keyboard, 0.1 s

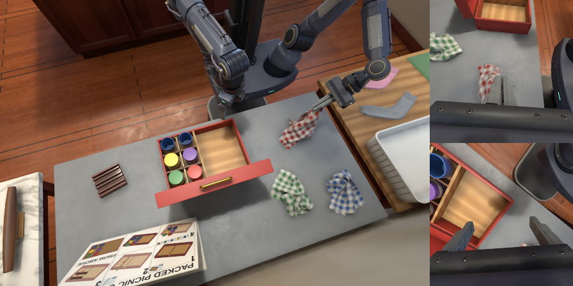R 46 713 443, 0 100 0, 52 0 85, 100. L 388 748 456, -66 72 -21, -30 0 95, 2. Base. Camera 1730, -2 93 38, 100 2 0

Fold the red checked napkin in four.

R> d16 r2 w1 e3 L> d13 f12 w5 x2
